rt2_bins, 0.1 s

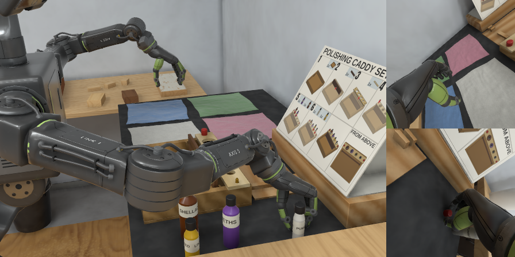R 622 -279 18, -1 -27 -96, 100 -2 -1, 14, tips 15 27 124, 15 66 125, 7 44 74, -10 40 66, -22 39 60. L 440 407 189, -1 0 -100, -100 0 1, 65, tips 15 -7 124, 21 -87 125, 4 -87 125, -13 -87 122, -28 -90 109. Base. Camera 244 -988 591, 18 91 -39, 98 -21 -5

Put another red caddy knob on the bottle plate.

0 128 128 128 128 128 128 232 128 129 128 128 127 128 128 128 128 128 128 128 128 128 128 128 128 128 128 128 128 82 128 128 128 128 128 128 128 128 128 128 128 128 128 128 128 128 128 128
